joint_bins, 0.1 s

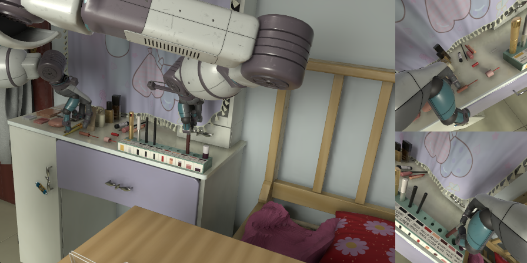R joints 92 65 -96 122 26 -54 67, 646 -244 115, 11 -5 -99, 97 20 10, 0, tips 25 44 133, 27 72 136, 9 56 78. L joints 47 52 -51 125 24 -81 64, 562 197 47, -12 -1 -99, -99 -9 12, 44, tips 21 -14 150, 21 -102 151, 8 -54 93. Torso joints 486. Base. Camera -440 -879 551, 82 46 -33, 51 -86 8

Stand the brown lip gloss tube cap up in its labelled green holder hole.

127 128 128 127 127 128 128 0 128 128 128 128 128 128 128 128 128 128 128 128 128 128 128 128 95 128 128 128 128 128 128 128 128 128 128 128 128 128
